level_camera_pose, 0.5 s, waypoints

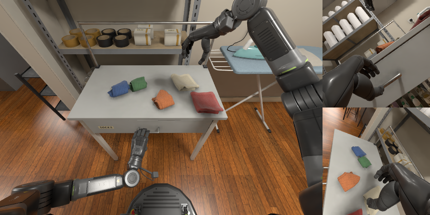R 130 275 488, -8 100 5, -82 -9 57, 56, tips 15 12 124, 21 82 125, 4 82 125, -12 83 121, -28 85 109. L -78 638 321, 14 58 80, -11 82 -57, 32, tips 15 -24 124, 21 -71 126, 4 -71 125, -13 -71 122, -28 -73 109. Base. Head 0 49. Camera 1387, 0 77 63, 100 0 0
R533569372492600505418491557056t500500500i500500500m500500500r500500500l500500500 L480659330514558580489582443032t500500500i500500500m500500500r500500500l500500500 B500500500 E500500

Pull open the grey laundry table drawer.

R532569372493600505418491557056l500499500 L483667340i500501499
